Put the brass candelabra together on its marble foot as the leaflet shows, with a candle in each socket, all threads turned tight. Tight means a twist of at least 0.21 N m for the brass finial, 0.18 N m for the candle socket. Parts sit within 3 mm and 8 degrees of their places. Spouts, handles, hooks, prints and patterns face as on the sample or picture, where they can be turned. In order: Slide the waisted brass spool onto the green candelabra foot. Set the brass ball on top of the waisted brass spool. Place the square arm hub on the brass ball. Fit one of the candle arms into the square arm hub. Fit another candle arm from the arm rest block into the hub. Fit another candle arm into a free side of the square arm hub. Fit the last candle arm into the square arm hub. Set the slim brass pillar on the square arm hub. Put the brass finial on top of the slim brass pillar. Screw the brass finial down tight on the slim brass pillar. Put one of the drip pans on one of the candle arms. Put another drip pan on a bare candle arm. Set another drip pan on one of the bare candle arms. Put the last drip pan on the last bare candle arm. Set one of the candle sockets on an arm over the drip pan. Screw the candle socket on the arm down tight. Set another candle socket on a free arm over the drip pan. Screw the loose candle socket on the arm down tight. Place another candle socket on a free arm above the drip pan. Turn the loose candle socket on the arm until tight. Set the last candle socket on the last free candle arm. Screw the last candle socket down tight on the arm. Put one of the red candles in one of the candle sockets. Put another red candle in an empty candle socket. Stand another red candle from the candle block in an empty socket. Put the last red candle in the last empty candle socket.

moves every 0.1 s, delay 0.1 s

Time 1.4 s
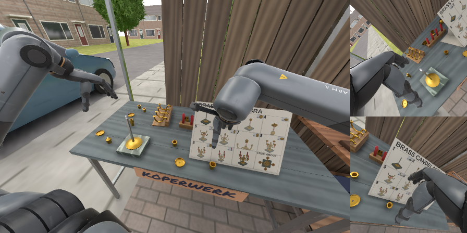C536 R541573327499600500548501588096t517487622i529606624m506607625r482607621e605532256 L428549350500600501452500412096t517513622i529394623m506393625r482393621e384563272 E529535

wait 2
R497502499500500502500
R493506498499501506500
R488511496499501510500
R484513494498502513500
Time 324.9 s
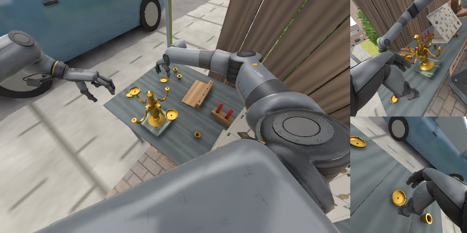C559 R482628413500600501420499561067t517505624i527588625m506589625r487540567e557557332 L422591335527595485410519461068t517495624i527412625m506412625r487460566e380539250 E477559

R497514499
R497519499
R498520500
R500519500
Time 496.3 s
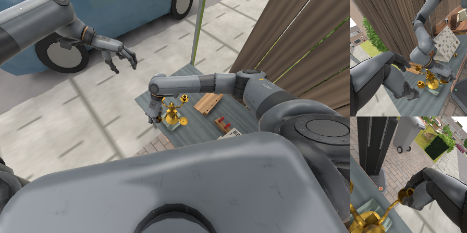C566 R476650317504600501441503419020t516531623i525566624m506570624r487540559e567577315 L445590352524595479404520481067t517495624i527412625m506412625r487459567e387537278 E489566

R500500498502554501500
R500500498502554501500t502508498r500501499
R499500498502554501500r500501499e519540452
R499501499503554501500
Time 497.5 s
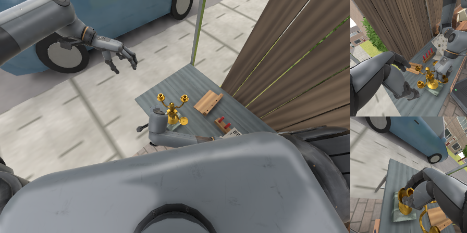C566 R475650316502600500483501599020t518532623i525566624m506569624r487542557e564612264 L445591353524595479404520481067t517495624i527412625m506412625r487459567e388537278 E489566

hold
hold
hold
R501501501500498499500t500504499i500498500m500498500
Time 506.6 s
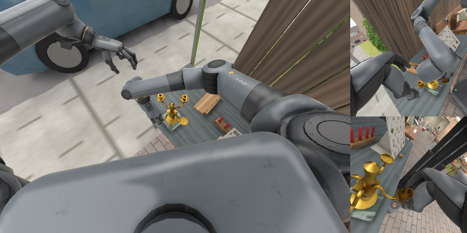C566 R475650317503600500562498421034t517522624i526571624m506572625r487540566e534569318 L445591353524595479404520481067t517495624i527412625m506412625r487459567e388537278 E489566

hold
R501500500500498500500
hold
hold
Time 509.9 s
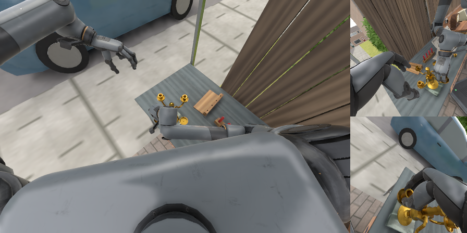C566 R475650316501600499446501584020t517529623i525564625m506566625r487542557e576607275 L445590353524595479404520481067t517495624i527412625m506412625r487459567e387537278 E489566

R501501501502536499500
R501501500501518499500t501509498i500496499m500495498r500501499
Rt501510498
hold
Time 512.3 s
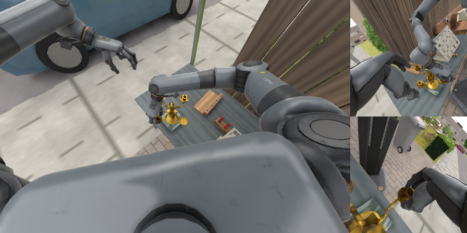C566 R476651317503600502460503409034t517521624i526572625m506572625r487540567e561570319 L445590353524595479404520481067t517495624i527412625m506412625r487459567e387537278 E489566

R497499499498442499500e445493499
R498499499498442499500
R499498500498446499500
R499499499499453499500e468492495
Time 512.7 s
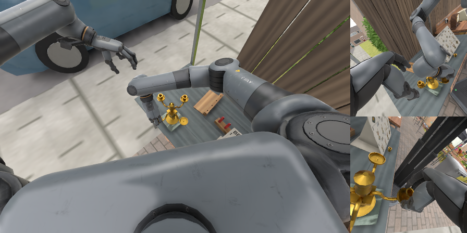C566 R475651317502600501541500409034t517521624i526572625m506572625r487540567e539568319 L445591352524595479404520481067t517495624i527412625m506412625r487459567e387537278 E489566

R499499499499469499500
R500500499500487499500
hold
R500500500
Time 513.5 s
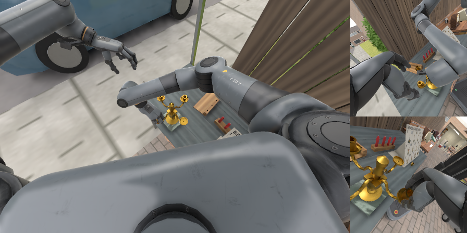C566 R475651317503600501578498437030t517523624i526571625m506570625r487540567e530566318 L445591352524595479404520481067t517495624i527412625m506412625r487459567e387537278 E489566

Rt500504500i500495500m500499500
Rt500504500i500495500
Rt500501500i500499500m500498499
Rt500504498i500498499m500495498r500500499
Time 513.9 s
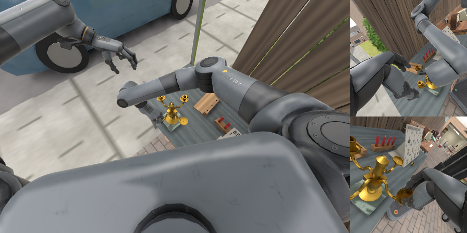C566 R475651316503600501578498437022t517528624i525565625m506567625r487540567e530566318 L445591353524595479404520481067t517495624i527412625m506412625r487459567e387537278 E489566

Rt500507498i500497499m500494498r500500497
R501500500500512501500
R501501499501528501500t501508498i500496499r500500497
R501501499502543501500r500500497
R502501499502552501500t501509498m500495499r500500497e538505506
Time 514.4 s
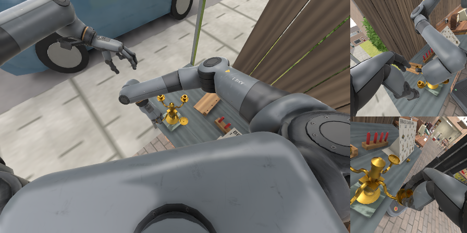C566 R475651316503600501564499423021t517528623i525565625m506566625r487540564e534567318 L445591353524595479404520481067t517495624i527412625m506412625r487459567e388537278 E489566

R502501499502556502500r500500497
R502501499502557502500t501510498i500496499m500494499r500500497
R502501499502557501500m500494498e554504499
R502501500502557501500r500501498
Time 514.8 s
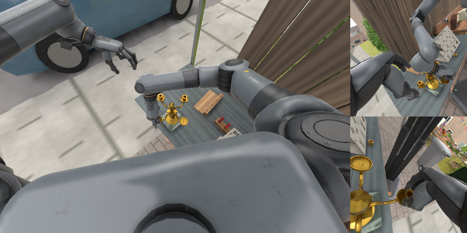C566 R475651316503600502489502401021t516528623i525565624m506566625r487540560e552570320 L445591352524595479404520481067t517495624i527412625m506412625r487459567e387537278 E489566

R502501500502555502500t502510498r500501498
R502502500502553502500
R502502500501551502500
R502501499501549502500i500495499r500501499
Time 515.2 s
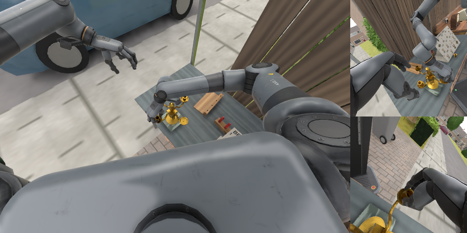C566 R476651316504600502420504440020t517529623i525565625m506566625r487541557e573571317 L445590353524595479404520481067t517495624i527412625m506412625r487459567e387537278 E489566

R502502499502548501500
R501502499502549501500
R500501500503551501500
R500501500503554501500
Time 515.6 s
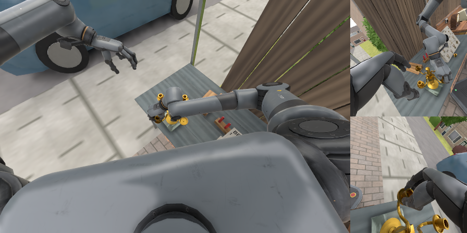C566 R476651316503600500400503508020t517529624i525566625m506566625r486542556e585583303 L445590353524595479404520481067t517495624i527412625m506412625r487459567e387537278 E489566

R500501500503557501500
R500501500503558501500
R500501501503557500500
R500501501503551500500e456525463
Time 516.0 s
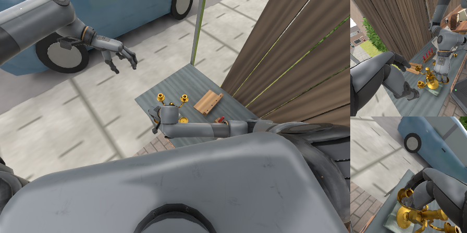C566 R475651316502600500438501578020t517529624i525565625m506566625r486542556e578604279 L445590353524595479404520481067t517495624i527412625m506412625r487459567e387537278 E489566

R500501500502544500500
R501500500502527500500
R501500500501510499500
hold
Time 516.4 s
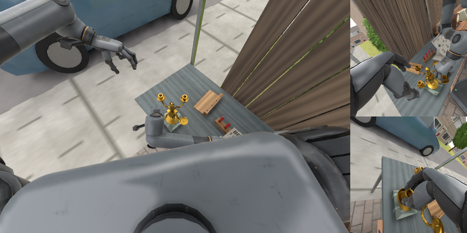C566 R476651316502600501494499600020t517529624i525565625m506565625r486542556e563612267 L445591353524595479404520481067t517495624i527412625m506412625r487459567e388537278 E489566

R501500500500500500500
hold
Rt501508498i500496499m500496499
R500501501500498500500t500503499i500498499m500498499
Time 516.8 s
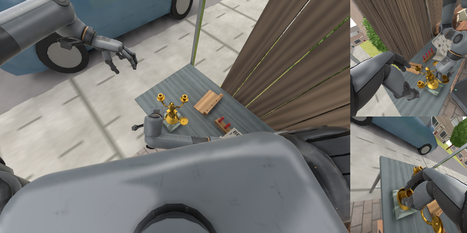C566 R475651316502600501496499600020t517529624i525565625m506565625r486542556e562612266 L445591353524595479404520481067t517495624i527412625m506412625r487459567e387537278 E489566

R500501501500495500500t500499500i500501500m500501500
R501500500499484499500t500499500i500502500
R501500500499470499500t500499500i500502500m500502500e529490519
R501500500499457499500t500498500i500502500m500503500
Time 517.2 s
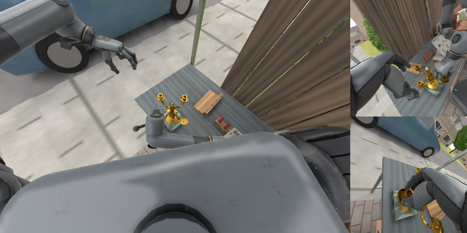C566 R475651316503600501485499599023t518527624i525566625m506566625r486542556e565611268 L445591353524595479404520481067t517495624i527412625m506412625r487459567e387537278 E489566

R501500500498448499500t500495500i500505500m500505500r500500501e542473539
R501500500498444499500r500499505
R501500501498443499500r500497506
R500499501497444499500t499499500r500498507
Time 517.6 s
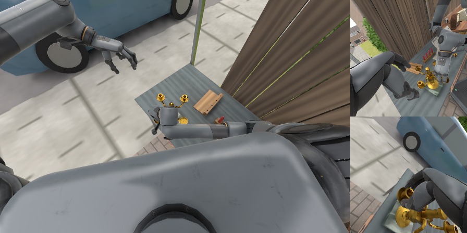C566 R475651316504600502424502565032t517523624i526571625m506571625r487542558e581601283 L445590353524595479404520481067t517495624i527412625m506412625r487459567e387537278 E489566

R500498501497447499500r500499505e502443561
R500499501498449500500r500500504
R500499502498451500500e478449548
R500499502498452499500
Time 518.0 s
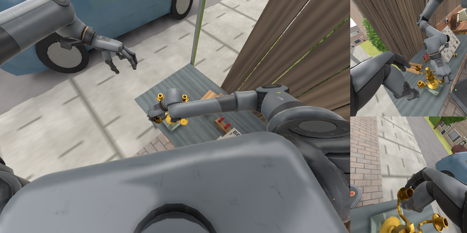C566 R476652316504600503401504491034t517522624i526572625m506572625r487540565e583579307 L445591352524595479404520481067t517495624i527412625m506412625r487459567e387537278 E489566

R500499500497451498500
R499498499497450498500
R498498499497447499500
R498499499497444499500
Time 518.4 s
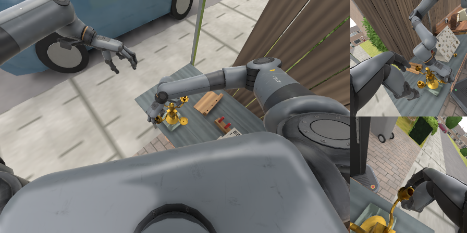C566 R476651316503600503431504428034t517522624i526572625m506572625r487540566e569567319 L445590353524595479404520481067t517495624i527412625m506412625r487459567e387537278 E489566

R498499499497442498500
R498499499498442498500
R498499499498442498500
R498499499498443497500e451493493
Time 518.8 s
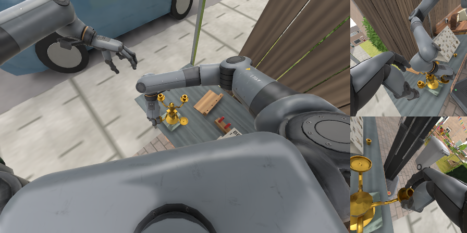C566 R476651316502600502507502400034t517522624i526572625m506572625r487540566e547568320 L445590352524595479404520481067t517495624i527412625m506412625r487459567e387537278 E489566

R499499499499449497500
R499499500499458498500
R499499500500475499500
R500500500500491499500
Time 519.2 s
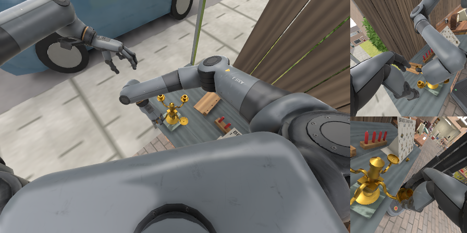C566 R475651316503600501573499431034t517522624i526572625m506572625r487540566e531566318 L445591353524595479404520481067t517495624i527412625m506412625r487459567e388537278 E489566

hold
hold
Rt500504500i500497500m500497500
Rt500506500i500495500m500495500
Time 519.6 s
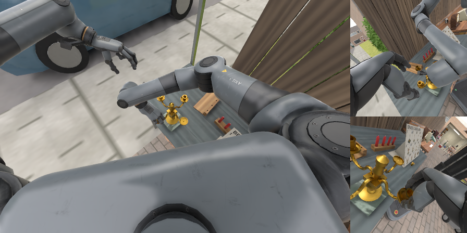C566 R475651316503600501578498437034t517522624i526572625m506572625r487540566e529566318 L445591352524595479404520481067t517495624i527412625m506412625r487459567e387537278 E489566

Rt500506500m500495500
Rt500505500i500495500m500495500
Rt500504500i500495500m500494500
Rt500500499i500497500m500499500
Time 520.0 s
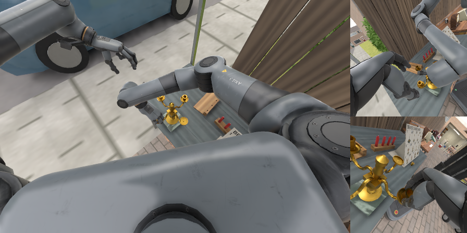C566 R475651316503600501578498437023t517528624i525567625m506567625r487540566e530566318 L445591353524595479404520481067t517495624i527412625m506412625r487459567e387537278 E489566

Rt501505499i500499500m500498499
Rt501509498i500498499m500497498r500501498
R500500500501502500500t501512497i500496499m500495498r500500497
R501500500501516501500e508498504
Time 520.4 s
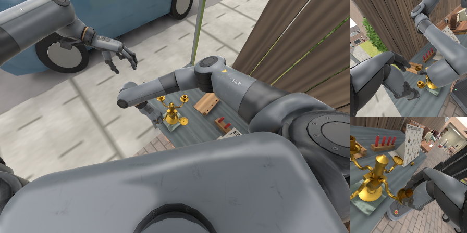C566 R475651316503600501578498437021t517528624i525566625m506566625r487540565e530566318 L445591353524595479404520481067t517495624i527412625m506412625r487459567e387537278 E489566

R501500499501531502500t501511497i500494498m500494498r500500497
R501500499502544502500r500500497
R502500499502551502500r500500497
R502500499502554502500e547505505
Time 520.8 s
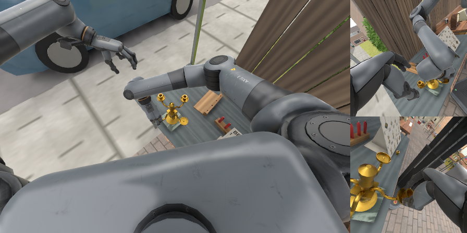C566 R475651316503600503538501407020t516529623i525565624m506565625r487540562e537567319 L445590352524595479404520481067t517495624i527412625m506412625r487459567e387537278 E489566

R502500499501555502500i500495499r500500497
R501500499502555502500e553502499
R501500500502554502500
R502501500502553503500t503511497r500501499
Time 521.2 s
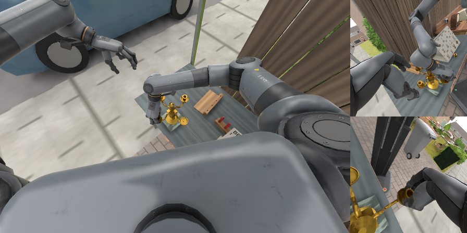C566 R476651316503600503459504409020t515529623i525565624m506566625r487540558e558569320 L445591353524595479404520481067t517495624i527412625m506412625r487459567e387537278 E489566

R502501499502553503500
R502502499502551502500
R501501499501548502500t505511497i500497499m500492497r500501499
R501502498501544502500t503509498i500499500
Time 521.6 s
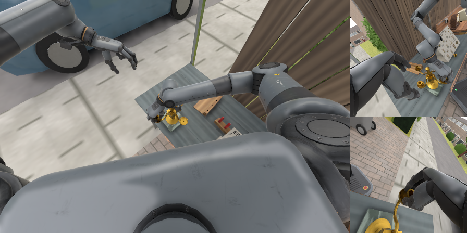C566 R476651316503600503407504463018t516531623i525562624m506568625r487541558e576570316 L445590353524595479404520481067t517495624i527412625m506412625r487459567e387537278 E489566

R501502499502541502500
R502502501502530501500t500504499i500499500r500501499
R503502503502515500500
R505503504 L502500501
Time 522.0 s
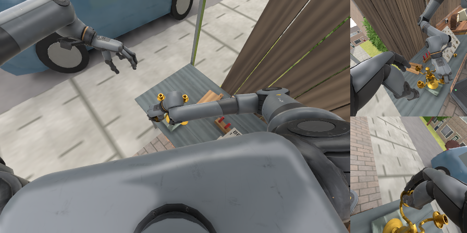C566 R475650315502600502401501512013t519535622i525561624m506569625r486542556e586583303 L445590353524595479404520481067t517495624i527412625m506412625r487459567e388537279 E489566

Rt499502500
hold
hold
hold
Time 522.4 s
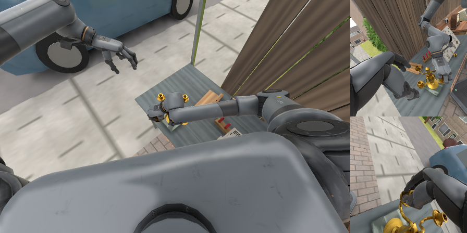C566 R475650315501600502401501513013t519535622i525561624m506569625r486543556e586584302 L445591353524595479404520481067t517495624i527412625m506412625r487459567e388537278 E489566

Rt499501500m500495499
Rt500499500m500499500
R504503504i500501500m500501500
Rt500497500i500502500m500501499
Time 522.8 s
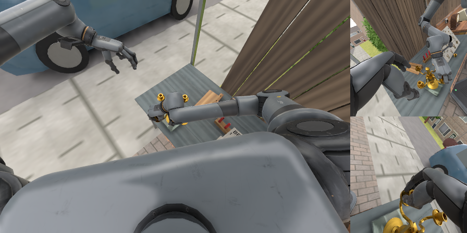C566 R476651315502600503401501514014t519535622i525561624m506571626r486543556e586584302 L445590353524595479404520481067t517495624i527412625m506412625r487459567e388537278 E489566

Rt500497500i500503500m500500499 L500500501
Rt500496500i500504500m500501499
Rt499488501i501512501m500506499r500499504
Rt498485501i502517501m500509499r500497506
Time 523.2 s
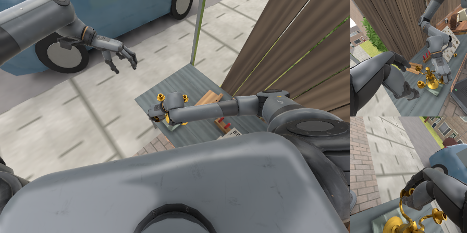C566 R476651316502600503401502514022t519531623i525565624m506575625r486543556e586584301 L445590353524595479404520481067t517495624i527412625m506412625r487459567e387537278 E489566

Rt498487501i502517500m500508499r500497507
Rt499492500i501506500m500502500r500499506
Ri500499500m500497500r500500504
Rm500496500r500501503 L500500499
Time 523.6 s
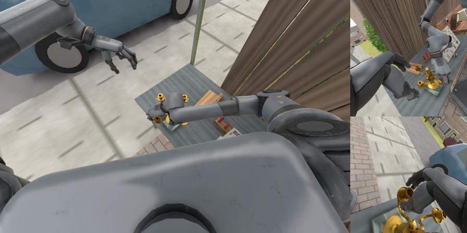C566 R476651316503600503401502514049t517517623i527581624m506582624r487540564e586584301 L445590353524595479404520481067t517495624i527412625m506412625r487459567e387537278 E489566

hold
hold
hold
R500500500499491500500
R499500500499481499500
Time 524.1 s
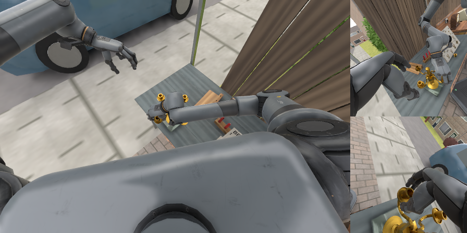C566 R476651316503600503401502514046t517516623i526578624m506579624r487541566e586584301 L445591352524595479404520481067t517495624i527412625m506412625r487459567e387537278 E489566

R499499502498478499500
R499499502498479499500
R499499501498487500500
R499499499499495500500
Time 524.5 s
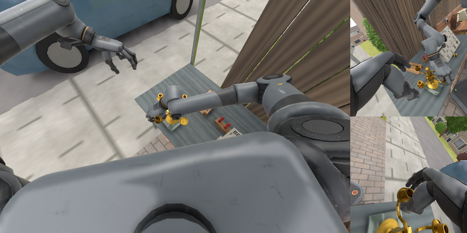C566 R476651316503600502401503484046t517516623i526578624m506579624r487541567e582574311 L445591352524595479404520481067t517495624i527412625m506412625r487459567e387537278 E489566

hold
hold
hold
hold
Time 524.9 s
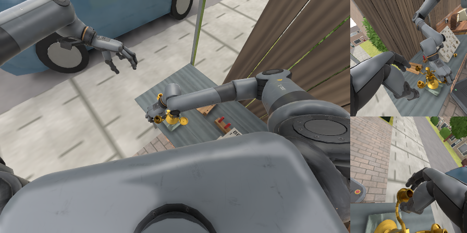C566 R475651316503600501402503480046t517516623i526578624m506579624r487541567e581573312 L445590353524595479404520481067t517495624i527412625m506412625r487459567e387537278 E489566

Rt500504500i500495500m500495500
hold
Rt500504500i500495500m500495500
Rt500503500i500496500m500495500
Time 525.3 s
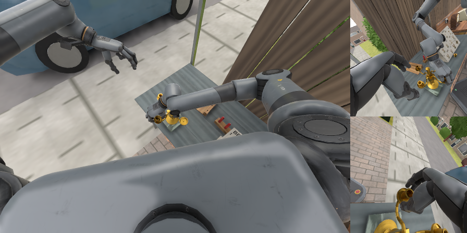C566 R475651316503600501402503480040t517518623i526575624m506575624r487541567e581573312 L445591352524595479404520481067t517495624i527412625m506412625r487459567e387537278 E489566

Rt500503500i500496500m500495500
Rt500503500i500496500m500495500
Rt500504500i500496500m500495500
Rt500504500i500496500m500495500
